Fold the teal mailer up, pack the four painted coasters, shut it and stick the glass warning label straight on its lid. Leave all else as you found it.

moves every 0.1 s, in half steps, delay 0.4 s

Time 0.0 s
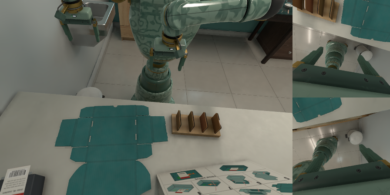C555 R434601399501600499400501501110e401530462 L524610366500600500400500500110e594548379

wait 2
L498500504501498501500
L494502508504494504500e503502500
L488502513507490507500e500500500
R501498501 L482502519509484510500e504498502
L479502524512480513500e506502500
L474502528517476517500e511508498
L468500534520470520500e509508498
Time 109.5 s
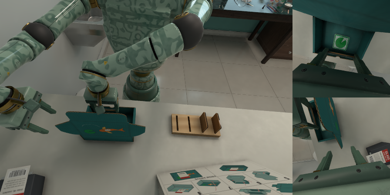C555 R423615305524597506498507400060e405581372 L463638329501600500400501502080e527555346

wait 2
L501528504
L504556507
L505568509e493534498
L504564507e492534499
L501548504e494530500
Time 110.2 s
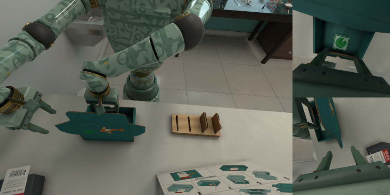C555 R423615305524597506498507400060e405581372 L464638329500600500400500502080e528555346

L500532500e499520501
L500526484
L500530470
L501540465
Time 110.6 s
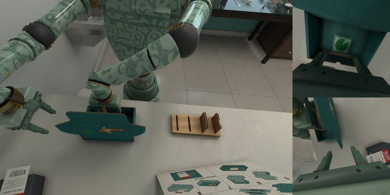C555 R423616305524597506498507400060e405581372 L464651330500600500400500502080e526562345

L499544469
L500546476499500501500
L498544483e498552507
L499530490
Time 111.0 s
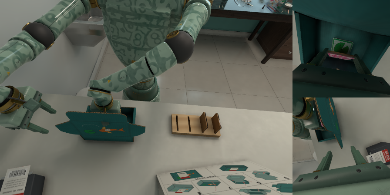C555 R423615305524597506498507400060e405581372 L464657327501600500400501502080e525569345

L500516494
hold
hold
hold
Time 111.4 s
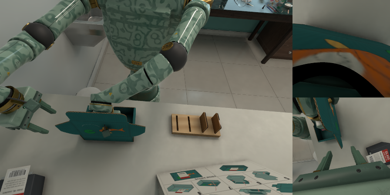C555 R423615305524597506498507400060e405581372 L464667322500600501400500502080e523579347

L501504499499498499516
hold
hold
hold
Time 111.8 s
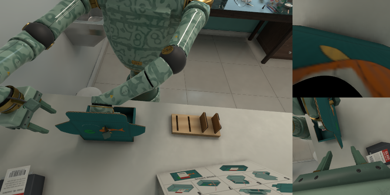C555 R423615305524597506498507400060e405581372 L464668321499600500400499503080e523581347

L501500501
L503476503
L502444506
L501410507
L508394509
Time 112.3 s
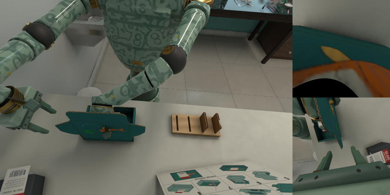C555 R423615305524597506498507400060e405581372 L464668321499600500400499502095e523581347

L534398508
L563416505501502499500e569424484
L595436504499508501500e596430484
L614454505497516503500
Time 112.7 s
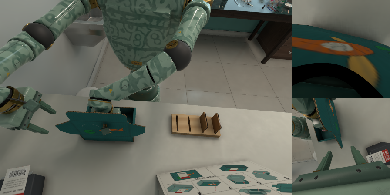C555 R423615305524597506498507400060e405581372 L464658322500600499400500502096e526573345

L623468506495530507500
L623476506492544509503
L623482506489554512500
L623486506486560515500
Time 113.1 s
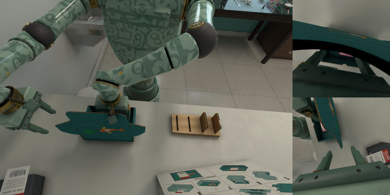C555 R423615305524597506498507400060e405581372 L476640323499600498400499504096e540557342

L620490506486562515500
L617494506485564513503
L616498507484564515500
L616500507484564515500
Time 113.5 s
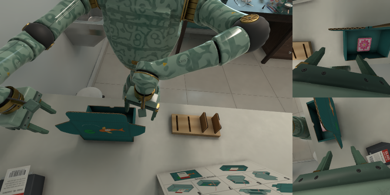C555 R423616305524597506498507400060e405581372 L502634324490599494406493534099e572553343

L616500507485564513500
L617504506486562515500
L620508506486560515500
L621512507487558512500
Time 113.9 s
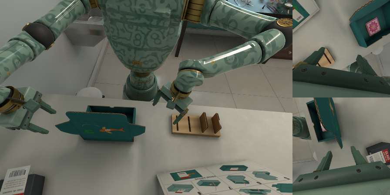C555 R423616305524597506498507400060e405581372 L527633326475596491433489573102e605561358

L621518507488552511500
L616526507490542509500
L590534505494526505500
L559538506499512501500
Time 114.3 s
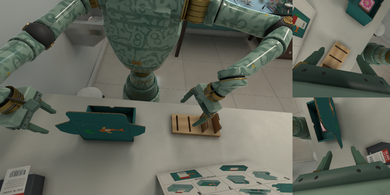C555 R423615305524597506498507400060e405581372 L551634327460592496474493596102e623569380

L530526503
L508510501
hold
hold
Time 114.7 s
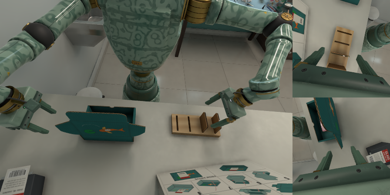C555 R424615305524597506498507400060e405581372 L575639329453588502504500600102e629571391

hold
hold
hold
L486532502
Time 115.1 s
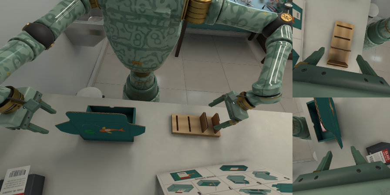C555 R423615305524597506498507400060e405581372 L578643329453588503506500600102e629572392

L473562503
L473558503
L481536503e493500480
L491516502
hold
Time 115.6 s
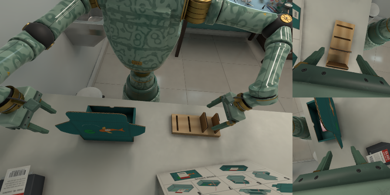C555 R423615305524597506498507400060e405581372 L576647330453588503506500600102e628572390

hold
L500498500499500501474
hold
L500498503500500500500
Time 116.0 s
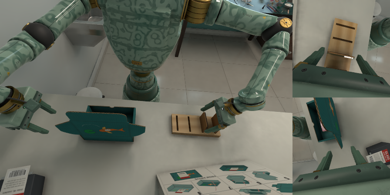C555 R423615305524597506498507400060e405581372 L573654330453588503505500600102e626573386

hold
hold
L500500500500500500495
hold
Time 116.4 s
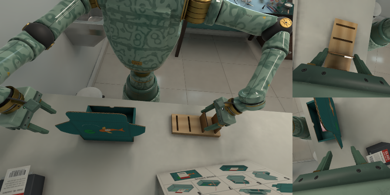C555 R423615305524597506498507400060e405581372 L573654330453588502505500600080e626573386

hold
L500476500
L497450500
L479426500
L454416503500498500500
L426424501503488497500
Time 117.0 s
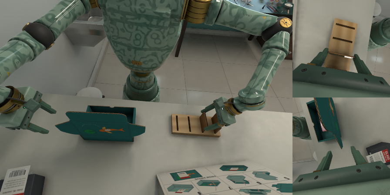C555 R423615305524597506498507400060e405581372 L573654330453588503505500600080e626573386

L402440501506476495500
L387458499509464492500
L384470499512454489500e461474425
L384480502513446488500e444464413
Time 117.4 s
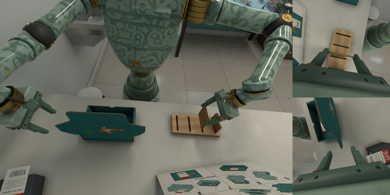C555 R424615305524597506498507400060e405581372 L567638330454589501503500600080e628571389

L384486502513442488500
L387492502515440487500
L389496502515438487500
L392500502514438485500
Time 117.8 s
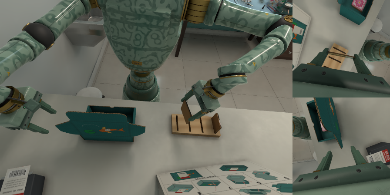C555 R423616305524597506498507400060e405581372 L543630329461592496474494596080e622567377

L392504502514436485500
L391508503515438487500
L388510503515438487500
L385512503515440487500
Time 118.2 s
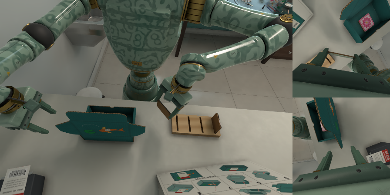C555 R423615305524597506498507400060e405581372 L519629329475596491434490575080e602558357

L384516502512446487500
L382520503512452489500
L387522502509458492500
L405522501507474496500
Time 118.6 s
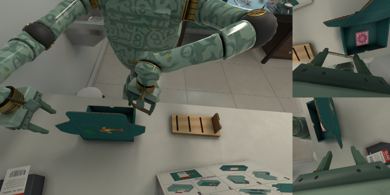C555 R423615305524597506498507400060e405581372 L496631329490599493407493537080e571550344

L429518501503490500500
L462510502
hold
hold
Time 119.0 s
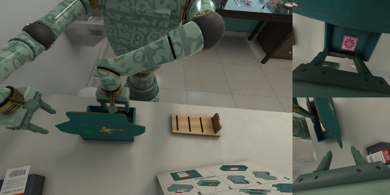C555 R423616305524597506498507400060e405581372 L471636329500600499400500504080e539552343

hold
L500500500
hold
hold
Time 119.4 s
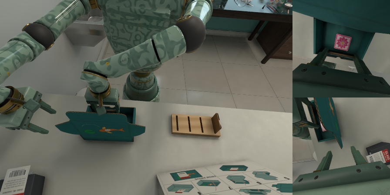C555 R423615305524597506498507400060e405581372 L464638329500600500400500503080e529556345

L501498501500498500500
hold
hold
L500524506
L501550510
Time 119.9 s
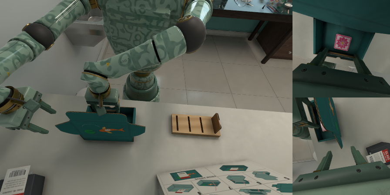C555 R423615305524597506498507400060e405581372 L464638329500600500400500503080e529556345

L499560514
L501556513
L499544508
L500530500e491518502
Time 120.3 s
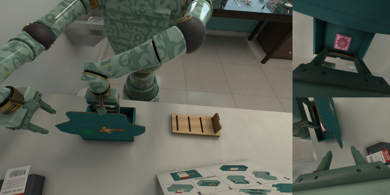C555 R423615305524597506498507400060e405581372 L464640329500600500400500502080e529557345

L501522486e491518502
L502520475e496522501
L500522470e496528501
L500528470e491530502
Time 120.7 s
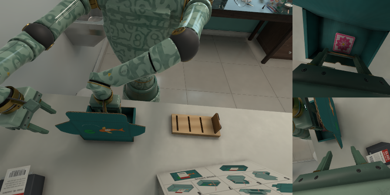C555 R423615305524597506498507400060e405581372 L464652331500600500400500502080e527565344

L499532474
L497534479
L498536483
L501536489
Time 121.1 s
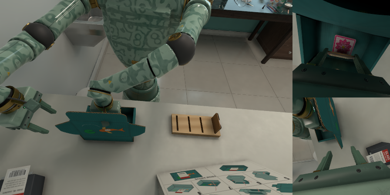C555 R423616305524597506498507400060e405581372 L464656326500600500400500502080e526569345

L500524494
L500512497
hold
hold
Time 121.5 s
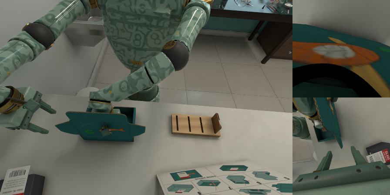C555 R423615305524597506498507400060e405581372 L464664322500600501400500502080e523577346

hold
L501504499499500499516
hold
hold
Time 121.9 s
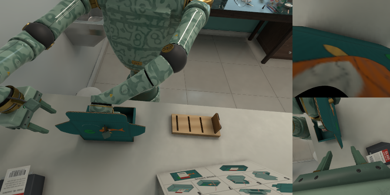C555 R423615305524597506498507400060e405581372 L464667321499600500400499502080e523579347

hold
L501488504
L501462504
L500426506
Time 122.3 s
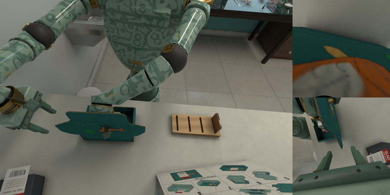C555 R423615305524597506498507400060e405581372 L464667320499600500400499502095e523579347

L502398509
L521396508e530418489
L552412507501500499500
L585434505501502499500
L607454504500506500500
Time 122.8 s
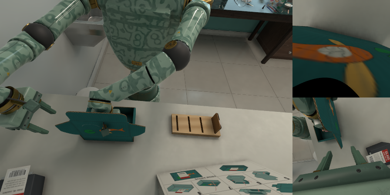C555 R423616305524597506498507400060e405581372 L464659321500600499400500502096e525573345

L620468503497516503500
L623476503495528507500
L623480506492538509503
L623484506490546509500
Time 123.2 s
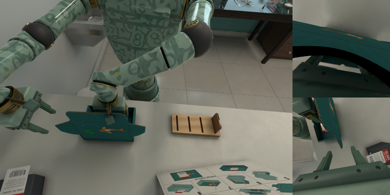C555 R423616305524597506498507400060e405581372 L474640323500600499400500502096e537557342

L624488505488552511500e653510540
L623492503488556513500e652524557
L622494504488560513500
L623496506485562513500
